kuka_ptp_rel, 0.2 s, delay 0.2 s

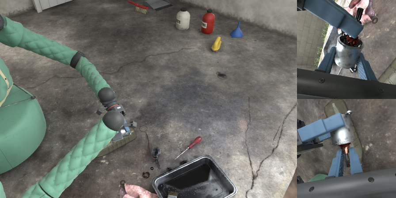R joints 35 36 -38 108 76 -97 28, 688 -141 188, -14 44 -89, 33 -82 -46, 14. L joints 39 29 -61 108 -139 37 -70, 736 -109 169, 46 -76 -46, -42 26 -87, 45. Torso joints 26. Camera 865 -909 1093, -1 75 -67, 100 -1 -2

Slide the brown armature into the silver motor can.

R: PTP_REL {A1 0.11, A2 -0.05, A3 0.00, A4 -0.15, A5 0.03, A6 -0.05, A7 -0.06}
R: GRIP(0.0)
L: GRIP(35.2)
